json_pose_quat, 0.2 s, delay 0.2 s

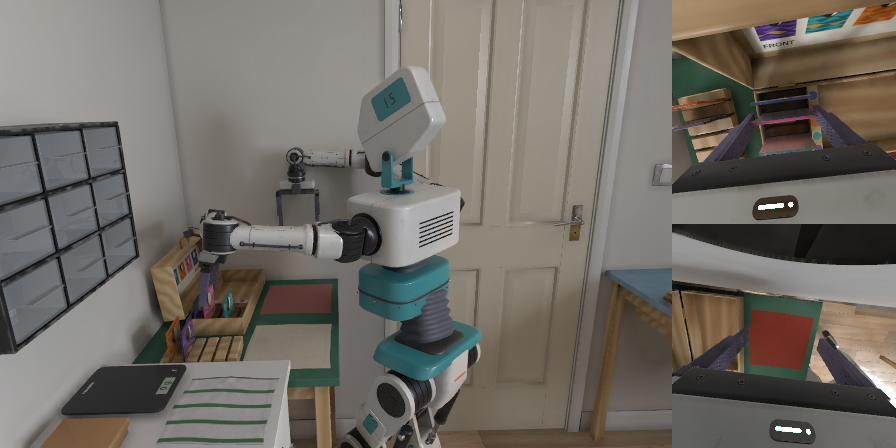R 567 -31 261, 0 0 -100, -72 -69 0, 128. L 541 389 113, 14 15 -98, 72 -70 0, 108. Base. Camera -696 998 700, 69 -67 -27, -70 -71 -3
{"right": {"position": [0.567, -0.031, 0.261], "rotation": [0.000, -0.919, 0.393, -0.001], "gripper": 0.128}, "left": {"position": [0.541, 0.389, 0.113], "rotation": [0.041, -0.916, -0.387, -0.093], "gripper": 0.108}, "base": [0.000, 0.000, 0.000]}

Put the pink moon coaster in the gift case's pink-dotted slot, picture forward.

{"left": {"position": [0.541, 0.389, 0.103], "gripper": 0.102}}
